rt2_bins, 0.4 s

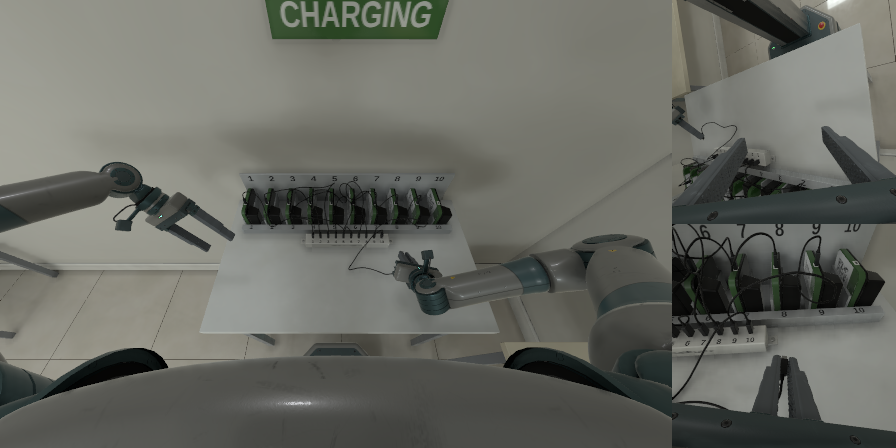R 481 -242 71, 75 -2 -66, -15 -98 -13, 11. L 457 353 219, -15 -55 -82, 0 83 -56, 110. Base. Head 0 56. Camera 126 2 805, 56 0 -83, 0 -100 0

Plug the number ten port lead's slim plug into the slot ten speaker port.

0 158 116 192 201 173 104 245 128 127 128 128 128 128 36 128 128 128 128 128
